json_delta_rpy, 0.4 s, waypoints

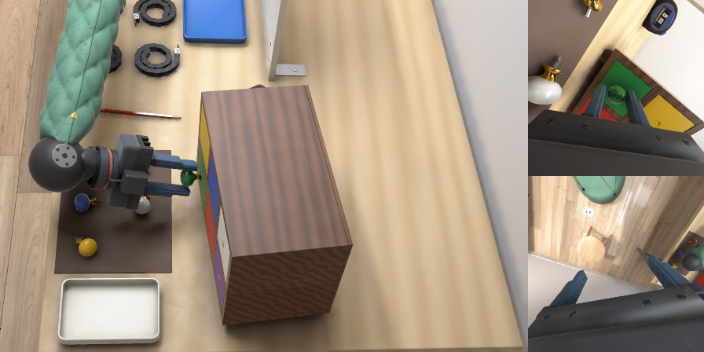R 541 48 400, 0 0 -100, 0 100 0, 110. L 819 557 71, 44 84 -31, -22 44 87, 36. Camera 1497 42 1222, -42 43 -80, 61 79 10

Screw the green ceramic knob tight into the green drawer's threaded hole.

{"right": {"position": {"x": 0.2, "y": 0.1, "z": 0.0}}, "left": {"position": {"x": 0.6, "y": 0.1, "z": 0.6}, "rotation": {"roll": 17.4, "pitch": 38.8, "yaw": -8.5}, "grip": 0.23}}
